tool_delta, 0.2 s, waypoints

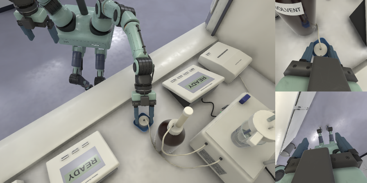R -366 507 557, 0 100 0, -99 0 11, 94. L 55 677 271, 5 72 -69, -100 0 -8, 50. Camera 709, 4 85 52, 100 -4 0

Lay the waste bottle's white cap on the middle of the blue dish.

R500500500 L500500500500500500509
